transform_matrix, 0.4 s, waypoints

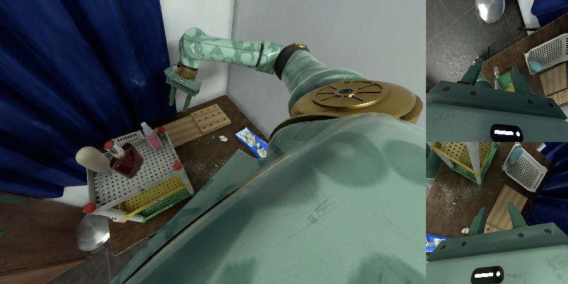R 472 -273 317, 11 43 -90, 89 35 28, 47. L 501 274 294, 8 -4 -100, 48 -87 7, 63. Base. Head -47 57. Camera 86 -52 704, 37 -40 -84, -74 -68 0
right matrix: -0.437 0.893 0.109 0.472 0.832 0.355 0.427 -0.273 0.342 0.277 -0.898 0.317; gripper: 0.047
left matrix: 0.873 0.482 0.081 0.501 0.486 -0.873 -0.037 0.274 0.053 0.071 -0.996 0.294; gripper: 0.063
base: 0.000 0.000 0.000
head: -0.828 0.990

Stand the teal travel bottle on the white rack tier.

right matrix: -0.437 0.893 0.110 0.472 0.832 0.355 0.427 -0.272 0.342 0.277 -0.898 0.318
left matrix: 0.872 0.482 0.081 0.501 0.486 -0.873 -0.037 0.275 0.053 0.072 -0.996 0.294
base: 0.005 0.043 -0.214
